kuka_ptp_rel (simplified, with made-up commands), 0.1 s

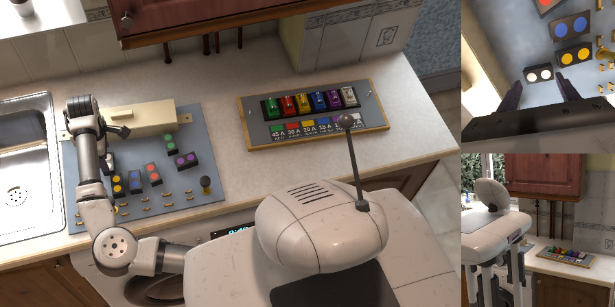R joints -76 99 86 81 81 96 95, 718 337 64, 0 -1 -100, -99 17 0, 66. Torso joints 614. Base. Camera -58 200 1252, 49 -14 -86, -30 -95 -1

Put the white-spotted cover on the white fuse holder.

PTP_REL {A1 -0.30, A2 -0.28, A3 0.06, A4 0.54, A5 0.23, A6 -0.42, A7 0.05}
